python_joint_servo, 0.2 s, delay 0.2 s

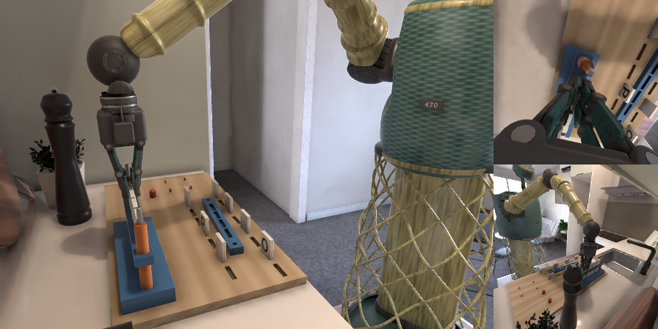R joints 122 -5 -26 75 31 -56 89, 891 -378 146, -1 1 -100, -88 48 1, 7. Torso joints 730. Base. Camera 1230 186 381, -74 -60 -30, -63 78 0
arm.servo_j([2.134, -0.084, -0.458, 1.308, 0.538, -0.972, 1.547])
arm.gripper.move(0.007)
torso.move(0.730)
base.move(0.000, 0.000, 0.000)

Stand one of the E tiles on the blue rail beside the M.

arm.servo_j([2.132, -0.082, -0.458, 1.306, 0.538, -0.973, 1.547])
arm.gripper.move(0.023)
